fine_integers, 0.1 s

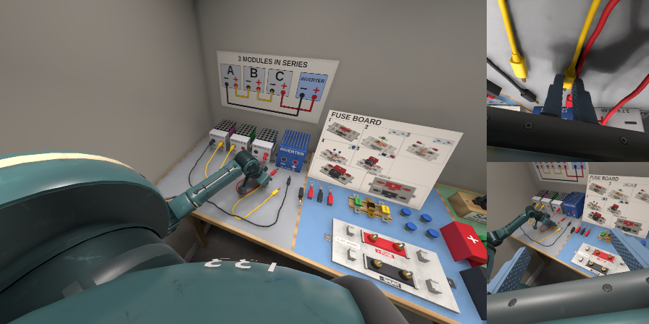R 269 -326 480, 59 70 -40, 76 -65 -2, 110. L 529 224 24, 49 -15 -86, 30 96 0, 14. Base. Head 34 43. Camera 98 46 566, 61 40 -68, 55 -83 0
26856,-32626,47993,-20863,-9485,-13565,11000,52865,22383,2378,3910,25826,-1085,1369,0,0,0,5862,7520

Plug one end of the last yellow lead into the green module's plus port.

26856,-32626,47995,-20863,-9485,-13565,11000,52864,22383,3777,3904,25825,-1082,0,-6,-5,-1,5859,7519
